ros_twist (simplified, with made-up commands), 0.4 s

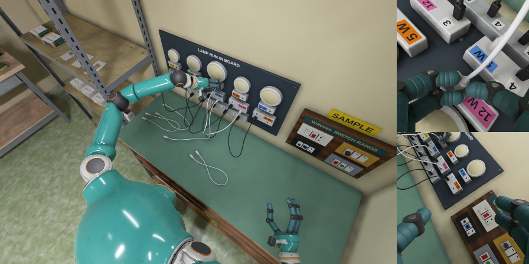R 380 -367 259, 80 60 7, 26 -46 85, 79, tips 0 -48 146, 12 47 147, -12 48 147. L 715 143 285, 69 -37 -62, -20 72 -66, 3, tips 0 12 129, 12 -11 130, -12 -6 129. Base. Camera 93 -286 1024, 40 39 -83, 61 -79 -7

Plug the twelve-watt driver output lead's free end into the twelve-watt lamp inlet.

right_twist: {linear: {x: 0.000, y: 0.000, z: 0.000}, angular: {x: 0.00, y: 0.00, z: 0.00}}
right_gripper: {position: 0.080}
right_thumb: {thumb_x: 0.000, thumb_y: 0.000, thumb_z: 0.000}
right_index: {index_x: 0.000, index_y: 0.000, index_z: 0.000}
right_middle: {middle_x: 0.000, middle_y: 0.000, middle_z: 0.000}
left_twist: {linear: {x: 0.014, y: 0.004, z: -0.001}, angular: {x: 0.00, y: 0.00, z: 0.00}}
left_gripper: {position: 0.000}
left_thumb: {thumb_x: 0.000, thumb_y: -0.004, thumb_z: -0.003}
left_index: {index_x: 0.000, index_y: 0.007, index_z: -0.005}
left_middle: {middle_x: 0.000, middle_y: 0.004, middle_z: -0.003}
cmd_vel: {linear: {x: 0.000, y: 0.000}, angular: {z: 0.000}}
